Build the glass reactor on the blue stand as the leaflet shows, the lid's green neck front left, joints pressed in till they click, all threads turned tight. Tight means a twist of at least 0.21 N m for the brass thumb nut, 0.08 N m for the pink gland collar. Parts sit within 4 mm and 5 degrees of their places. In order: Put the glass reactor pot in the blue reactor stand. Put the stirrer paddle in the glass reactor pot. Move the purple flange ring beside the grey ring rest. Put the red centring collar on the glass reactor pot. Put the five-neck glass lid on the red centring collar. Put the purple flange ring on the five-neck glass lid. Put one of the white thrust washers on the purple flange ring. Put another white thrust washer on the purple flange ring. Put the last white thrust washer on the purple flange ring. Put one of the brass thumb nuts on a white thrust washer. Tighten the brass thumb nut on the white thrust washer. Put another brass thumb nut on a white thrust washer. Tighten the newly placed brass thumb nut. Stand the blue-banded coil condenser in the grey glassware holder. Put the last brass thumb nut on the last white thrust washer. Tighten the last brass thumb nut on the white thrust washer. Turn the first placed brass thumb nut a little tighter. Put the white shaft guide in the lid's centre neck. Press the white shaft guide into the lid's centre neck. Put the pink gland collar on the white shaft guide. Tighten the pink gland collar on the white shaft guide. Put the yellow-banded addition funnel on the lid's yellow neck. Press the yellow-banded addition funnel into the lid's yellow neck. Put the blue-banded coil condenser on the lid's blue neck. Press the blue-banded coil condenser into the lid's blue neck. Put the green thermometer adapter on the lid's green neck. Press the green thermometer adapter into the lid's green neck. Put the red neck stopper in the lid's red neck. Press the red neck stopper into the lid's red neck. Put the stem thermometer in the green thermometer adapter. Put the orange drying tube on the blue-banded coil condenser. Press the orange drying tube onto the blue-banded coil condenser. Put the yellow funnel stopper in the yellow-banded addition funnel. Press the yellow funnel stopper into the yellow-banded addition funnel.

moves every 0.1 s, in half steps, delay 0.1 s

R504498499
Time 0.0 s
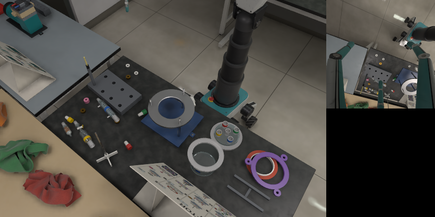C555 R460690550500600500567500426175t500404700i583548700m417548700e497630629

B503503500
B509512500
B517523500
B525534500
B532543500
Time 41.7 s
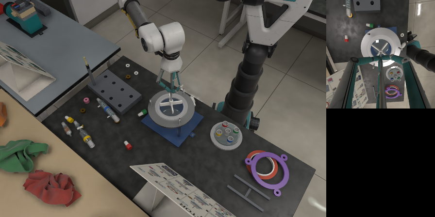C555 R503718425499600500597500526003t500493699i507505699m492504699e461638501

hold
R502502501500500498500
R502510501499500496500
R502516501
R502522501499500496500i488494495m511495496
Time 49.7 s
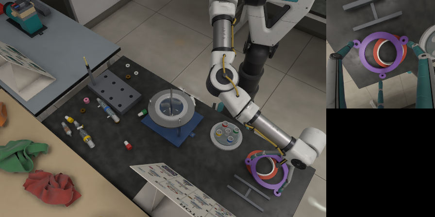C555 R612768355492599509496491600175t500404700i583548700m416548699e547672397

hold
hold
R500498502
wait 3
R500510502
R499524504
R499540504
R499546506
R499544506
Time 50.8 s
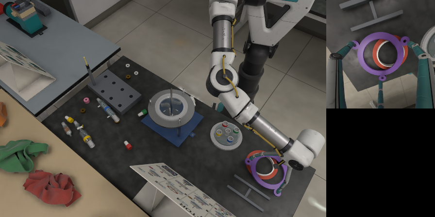C555 R611773355492599509496491600175t500404700i583548700m416548699e548674398

R499536504
hold
hold
R499514504
Rm501498501
R499514504i499498501
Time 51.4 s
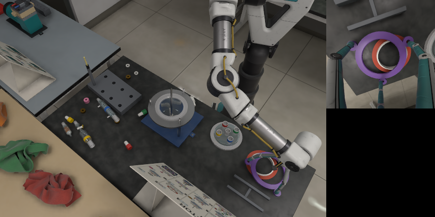C555 R611776356493599509496491600175t500403699i584549699m416549699e548676399

hold
Ri498498501
R499504502m501498501
R499494502t500501500
R500476502m501498501
R500458502499502502500
R502452501499514502500m501499500
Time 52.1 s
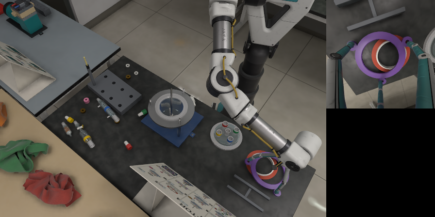C555 R611774356492599509497491600175t500404699i583547700m417547700e547675399

R504456501497528503500i501501500m500501500
R506466501497552505500
R505472497495572505500
R505474497494584508500
R505478497494584508500
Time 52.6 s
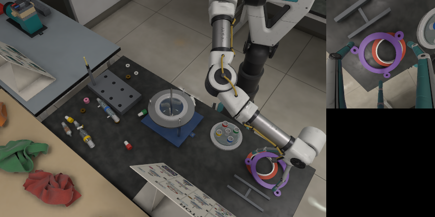C555 R611767355492599508531494595175t500404699i584548700m417548700e546672398

R505486497495570505500
R504496499497550505500
R502508501497530503500
R501516504499514502500
R501516504
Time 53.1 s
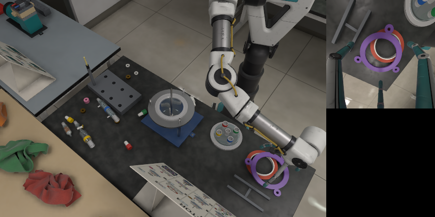C555 R612767355492599508561498579175t500404699i584548700m417548700e546673398

hold
R502504501
hold
hold
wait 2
R502510501
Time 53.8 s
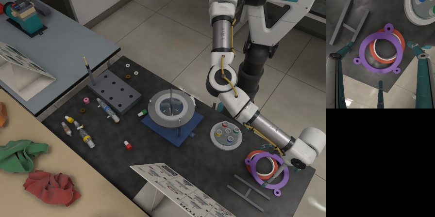C555 R612768355492599509561498579175t500404699i584548700m417548700e546673398

R501524504
R501540506
R499548506
R499546506
R499538504
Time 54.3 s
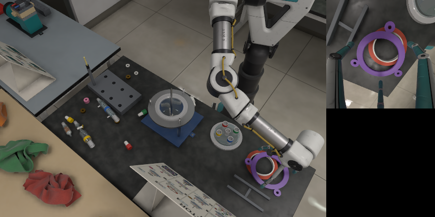C555 R611775356492599509561498579175t500404699i584548700m417548700e548677400

hold
R500510502
hold
hold
hold
Rt500503500i497498500m502499500
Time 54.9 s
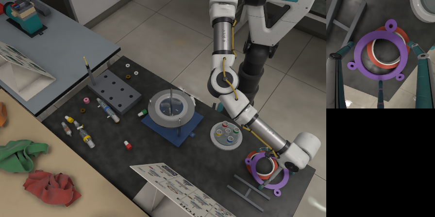C555 R611778356492599508561498579175t500404700i584548700m417548700e549678400

R500500502500500500500t500505500i495497500m504497500
Rt500505500
Rt500505500i497498500m503498500
R502498500t500505500i497498500m504498500
Rt500505500i497498500
Rt500499500i501501500m504498500
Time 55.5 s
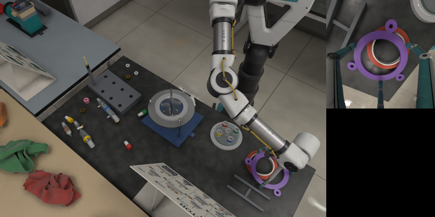C555 R611779356493599509561498579165t500413699i577545700m422545700e548678400

R502498501i501501500m504498500
Rt500503501i498499501m501499501
Rt500512502i487492503m511494503
Rt500520503i476486505m521488505
Rt500523503i471482505m530483505
hold
Ri471482505
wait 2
R502488501
R502478501
